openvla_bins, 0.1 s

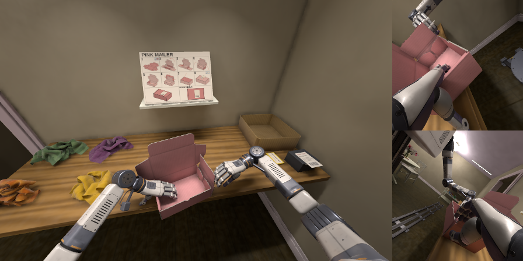R 122 253 616, -55 80 23, -72 -32 -61, 33, tips 15 23 124, 21 72 125, 5 71 125, -12 73 122, -28 75 109. L -181 348 641, 2 82 57, -98 13 -16, 96, tips 15 36 107, 21 -130 107, 5 -129 109, -12 -131 104, -31 -125 84. Base. Camera 1461, 0 -84 -55

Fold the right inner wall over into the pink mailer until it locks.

129 127 129 127 118 122 96 128 128 128 128 128 128 128 128 128 128 128 128 128 128 128 129 128 128 128 128 128 255 128 128 128 128 128 128 128 128 128 128 128 128 128 128 128 128 128 128
